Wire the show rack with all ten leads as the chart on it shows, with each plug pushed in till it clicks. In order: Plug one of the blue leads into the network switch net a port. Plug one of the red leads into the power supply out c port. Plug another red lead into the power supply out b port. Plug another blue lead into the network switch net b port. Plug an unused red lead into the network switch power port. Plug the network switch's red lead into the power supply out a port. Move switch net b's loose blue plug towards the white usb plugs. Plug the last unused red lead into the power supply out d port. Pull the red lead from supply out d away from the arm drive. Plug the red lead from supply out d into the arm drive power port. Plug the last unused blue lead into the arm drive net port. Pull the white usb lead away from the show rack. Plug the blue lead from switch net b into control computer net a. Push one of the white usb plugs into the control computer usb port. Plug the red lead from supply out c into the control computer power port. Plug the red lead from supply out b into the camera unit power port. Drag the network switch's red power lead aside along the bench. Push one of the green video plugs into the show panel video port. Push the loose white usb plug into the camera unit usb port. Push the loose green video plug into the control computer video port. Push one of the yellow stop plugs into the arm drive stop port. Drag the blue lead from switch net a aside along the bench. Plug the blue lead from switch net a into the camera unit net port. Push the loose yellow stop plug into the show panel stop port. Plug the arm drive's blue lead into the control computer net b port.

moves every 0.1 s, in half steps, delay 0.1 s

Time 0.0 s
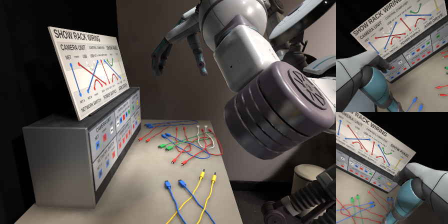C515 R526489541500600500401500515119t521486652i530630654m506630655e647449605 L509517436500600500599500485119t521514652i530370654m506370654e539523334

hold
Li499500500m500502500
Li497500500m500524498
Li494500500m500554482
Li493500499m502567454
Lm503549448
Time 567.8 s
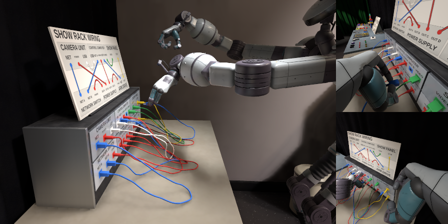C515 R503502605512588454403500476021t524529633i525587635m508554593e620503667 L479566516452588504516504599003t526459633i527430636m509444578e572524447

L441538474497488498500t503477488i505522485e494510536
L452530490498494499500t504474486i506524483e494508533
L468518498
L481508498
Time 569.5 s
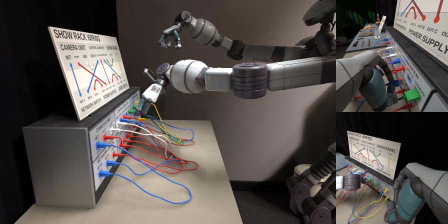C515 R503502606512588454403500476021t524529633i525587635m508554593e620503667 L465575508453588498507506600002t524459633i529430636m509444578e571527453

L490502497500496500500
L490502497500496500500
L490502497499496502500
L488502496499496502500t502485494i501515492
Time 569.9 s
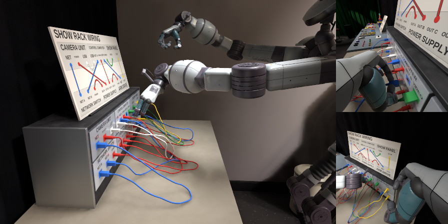C515 R503502606512588454403500476021t524529633i525587635m508554593e620503667 L464575507453588497504506600002t524459633i529430636m509444578e570527456

L487502497t502486494
L488502498498498499500t502483492i499517490
L489502501t504479490i496518489
L490502503500498500500
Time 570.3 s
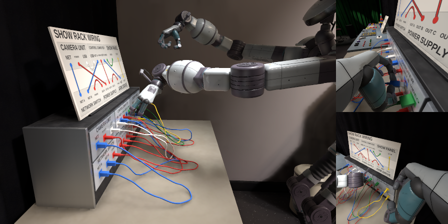C515 R504502606512588454403500476021t524529633i525587635m508554593e620503667 L461575506453588495502506600001t522459633i535432636m509444578e570527458

L492500501i500520487
L492502501t506477488i505523484
L493502502500498500500t507474486i506526482
L495504503500494500500t507472484i506528480
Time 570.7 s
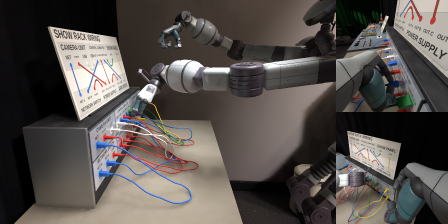C515 R504502605512588454403500476021t524529633i525587635m508554593e620503667 L460575506453588495501506600001t521458633i527430637m509444578e570527460

L493504505500490500500
L492504507497490500500
L489504507497494500500
L486506504500496500500
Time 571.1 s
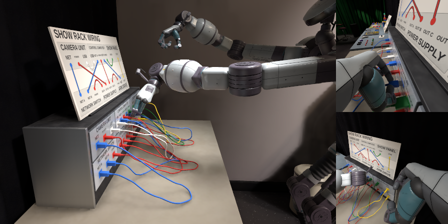C515 R504502605512588454403500476021t524529633i525587635m508554593e620503667 L459575507453588493496506600001t521458633i527429637m509444578e570527464

L485506503
L482508504
L482508504
L482508504497498500500
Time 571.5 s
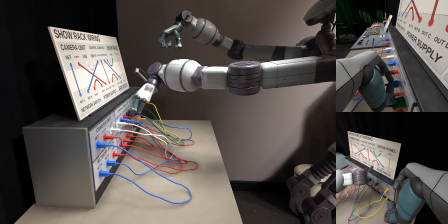C515 R504502605512588454403500476021t524529633i525587635m508554593e620503667 L457575507453588493495505600001t520458633i527429638m509444578e569527467

L480508502
L479508504
L479508504
L480508502
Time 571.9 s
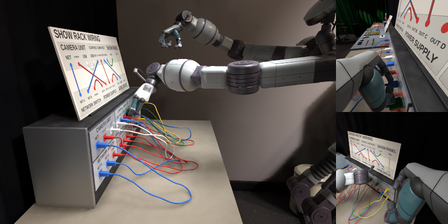C515 R504501605512588454403500476021t524529633i525587635m508554593e620503667 L456574507453588493495506600001t519457633i527429638m509444578e569526469

L497508500
hold
L496508502
L496506502498500499500
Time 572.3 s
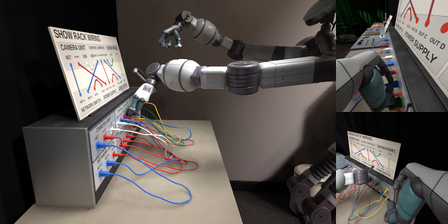C515 R504502606512588454403500476021t524529633i525587635m508554593e620503667 L456574507453588493495506600000t519457633i527429638m509444578e569527469

hold
hold
L497502500500500500500
hold
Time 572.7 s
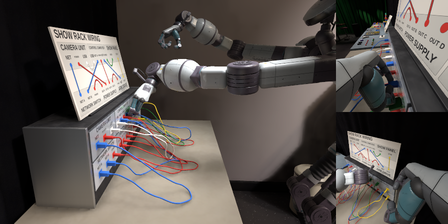C515 R504502606512588454403500476021t524529633i525587635m508554593e620503667 L456574507453588493495505600000t519457633i527429638m509444578e569526469

hold
hold
Lt506481491i504520488
Lt502495498i501505497
Lt500501500i501500500
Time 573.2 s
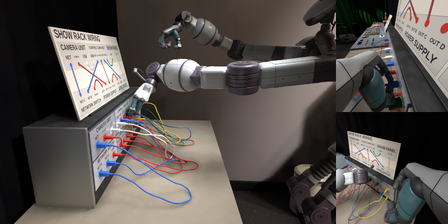C515 R504502606512588454403500476021t524529633i525587635m508554593e620503667 L456574507453588493495505600001t519458633i527429638m509444578e569526468

Li500499500
Lt500501500
Lt500501500i499499500
Lt501504500i500497499
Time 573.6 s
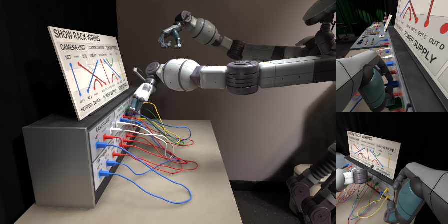C515 R504502606512588454403500476021t524529633i525587635m508554593e620503667 L456574507453588493495505600003t518459633i527427638m509444578e569526468

Lt503509501i500491498m500501505
Lt505509501i499492497m500501507
Lt506508500i499496498m500500507
L499506502t505507500i499499499m500500507
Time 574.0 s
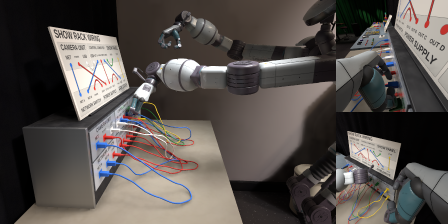C515 R504502605512588454403500476021t524529633i525587635m508554593e620503667 L456574507453588493495505600012t522465633i526419636m509445584e569526468

L499508502t504506501m500500507
L502504501497498500500t503504501m500501506
L507496501t501503500
L514482501498506499500t500509501i499495500
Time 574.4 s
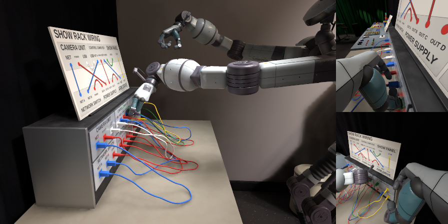C515 R504502606512588454403500476021t524529633i525587635m508554593e620503667 L457573507453588493495506600017t527470633i526419635m509445592e569526468

L532462495500522500500t499513501i499491500m500500501
L553450491503538500500t497510506i499489500
L571456488504550498500t497503505i499492501e526484352
L581468488504558498500t497498502e537486348
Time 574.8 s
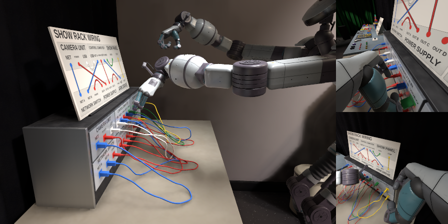C515 R503502606512588454403500476021t524529633i525587635m508554593e620503667 L465566507452588503514505599033t525481636i525410635m509445593e571525453

L590480490505564497500t499496498e549494345
L600488493505570494500t500497497e561502349
L609492495504558495500e562500370
L615492494502532497500e551498407
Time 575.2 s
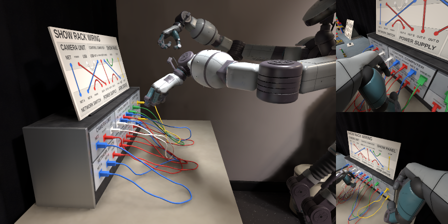C515 R503502606512588454403500476021t524529633i525587635m508554593e620503667 L485562506461589525558503582031t524477635i524407636m509445593e581523420

L607496498502512497500e536500439
L586496502502504497500e523502465
L563500501e515502478
L540500501e508498486
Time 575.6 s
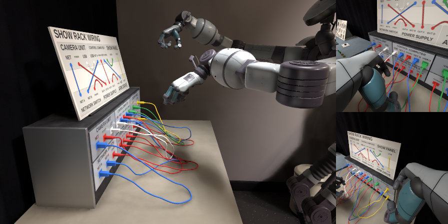C515 R504502606512588454403500476021t524529633i525587635m508554593e620503667 L507560506463588530565501576031t524477635i524407636m509445593e589523405

L523502500
L508500499
hold
hold
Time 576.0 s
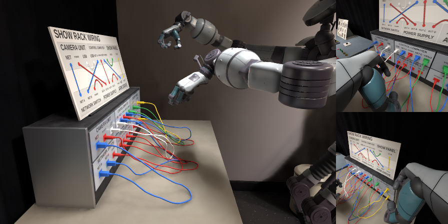C515 R503502605512588454403500476021t524529633i525587635m508554593e620503667 L510560505464588530565501576031t524477635i524407636m509445593e590523404

hold
hold
hold
hold
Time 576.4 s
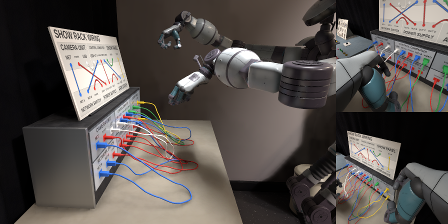C515 R503502606512588454403500476021t524529633i525587635m508554593e620503667 L510561506464589530565501576031t524477635i524407636m509445593e590523404

hold
hold
hold
hold
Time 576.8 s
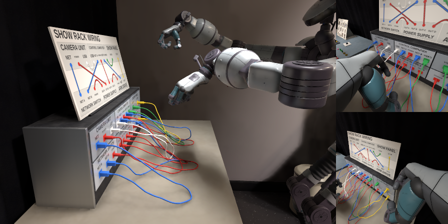C515 R503502606512588454403500476021t524529633i525587635m508554593e620503667 L510561506464589530565501576031t524477635i524407636m509445593e590523404

done
